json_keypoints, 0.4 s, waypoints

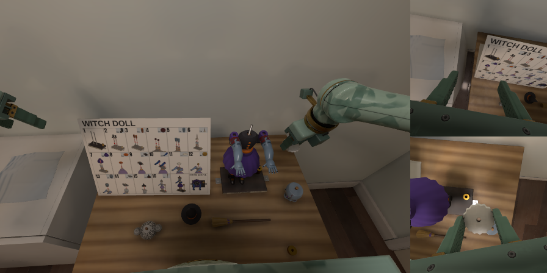R 432 -289 230, 19 6 -98, 31 -95 0, 47. L 424 395 374, 34 -4 -94, -9 -100 1, 68. Base. Head -3 52. Camera 124 -4 680, 61 -4 -79, -6 -100 0
{"right": {"points": [408.6, -296.0, 347.8, 421.3, -256.9, 230.1, 442.2, -321.0, 230.3]}, "left": {"points": [383.3, 400.1, 486.8, 420.5, 351.1, 374.7, 428.4, 439.1, 373.6]}, "base": [0.0, 0.0, 0.000], "head": [-0.057, 0.908]}

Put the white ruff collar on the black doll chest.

{"right": {"points": [404.3, -244.8, 447.0, 412.3, -208.1, 329.5, 438.6, -259.2, 329.4]}, "left": {"points": [382.9, 400.2, 487.2, 420.1, 351.1, 375.1, 428.0, 439.2, 374.1]}, "base": [-0.1, -0.2, 0.000]}
